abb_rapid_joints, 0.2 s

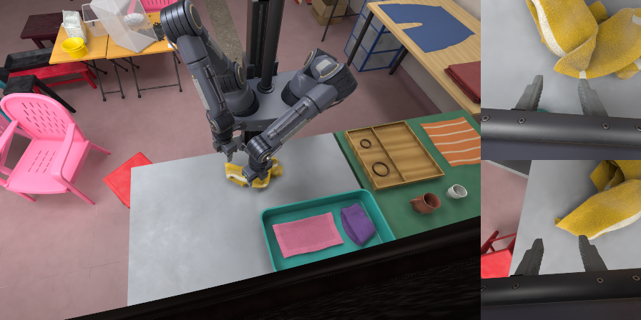R joints 16 18 5 134 -43 32 -88, 306 -265 100, -1 0 -100, 91 42 0, 49. L joints -29 70 25 70 -43 64 -87, 447 -166 101, 0 0 -100, -43 91 0, 49. Torso joints 507. Base. Camera 839 -316 951, -50 11 -86, 20 98 1
T_ROB_R: MoveAbsJ [15.9,17.9,5.0,134.1,-43.3,31.7,-88.2], vmax, fine, tool0;
T_ROB_R: g_MoveTo 49.1;
T_ROB_L: MoveAbsJ [-28.9,70.1,24.7,70.3,-43.4,64.5,-87.0], vmax, fine, tool0;
T_ROB_L: g_MoveTo 49.1;
Set_torso [506.8];
Set_base [0.0,0.0,0.0];

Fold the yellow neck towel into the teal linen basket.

T_ROB_R: MoveAbsJ [14.7,21.6,1.9,134.9,-48.9,27.3,-83.4], vmax, fine, tool0;
T_ROB_L: MoveAbsJ [-28.8,70.6,24.5,70.6,-43.6,63.7,-86.8], vmax, fine, tool0;
